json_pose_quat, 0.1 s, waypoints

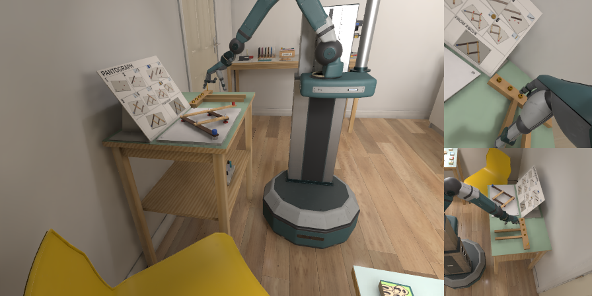R 60 -545 884, 4 -7 -100, -8 -99 7, 71, tips 15 -12 123, 15 105 124, 6 43 74. Base. Camera 1284 -164 1174, -85 -25 -46, -25 97 -7
{"arm": {"position": [0.060, -0.545, 0.884], "rotation": [0.034, 0.998, -0.041, 0.020], "gripper": 0.071, "thumb": [0.015, -0.012, 0.123], "index": [0.015, 0.105, 0.124], "middle": [0.006, 0.043, 0.074]}, "base": [0.000, 0.000, 0.000]}

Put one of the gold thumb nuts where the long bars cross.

{"arm": {"position": [0.064, -0.550, 0.884], "rotation": [0.039, 0.998, -0.046, 0.021], "gripper": 0.069, "thumb": [0.015, -0.006, 0.124], "index": [0.015, 0.099, 0.125]}}
